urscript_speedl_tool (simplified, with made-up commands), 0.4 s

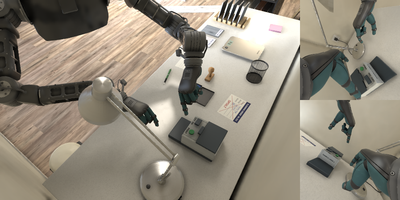R -37 700 461, 42 86 -28, 72 -50 -47, 41, tips 15 8 124, 15 85 126, 6 44 74, -10 40 66. L 136 619 495, 37 89 -25, 57 -1 82, 72, tips 15 13 123, 15 -105 124, 6 -44 74, -10 -40 66. Camera 823, -4 77 64, 100 5 0

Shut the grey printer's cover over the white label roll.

halt
